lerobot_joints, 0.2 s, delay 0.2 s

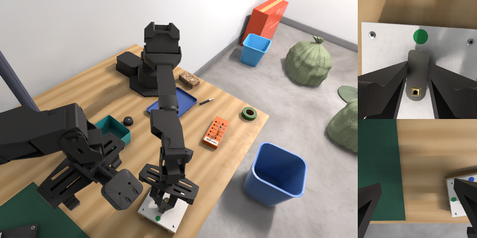R joints 55 33 45 0 105 53, 349 -66 209, -2 -4 -100, -2 100 -4, 66. L joints 45 41 62 4 65 145, 457 51 49, 11 -19 -97, -98 -19 -8, 17. Camera 558 -146 660, -31 58 -75, 80 58 12
{"right_j1.pos": 54.5, "right_j2.pos": 32.6, "right_j3.pos": 44.6, "right_j4.pos": -0.4, "right_j5.pos": 105.1, "right_j6.pos": 53.4, "right_grip.pos": 100, "left_j1.pos": 45.5, "left_j2.pos": 40.7, "left_j3.pos": 62.2, "left_j4.pos": 3.6, "left_j5.pos": 64.6, "left_j6.pos": 144.7, "left_grip.pos": 25}

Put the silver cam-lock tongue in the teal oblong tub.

{"right_j1.pos": 54.6, "right_j2.pos": 32.6, "right_j3.pos": 44.6, "right_j4.pos": -0.4, "right_j5.pos": 105.1, "right_j6.pos": 53.4, "right_grip.pos": 100, "left_j1.pos": 45.5, "left_j2.pos": 39.8, "left_j3.pos": 60.1, "left_j4.pos": 3.5, "left_j5.pos": 70.2, "left_j6.pos": 145.2, "left_grip.pos": 10}
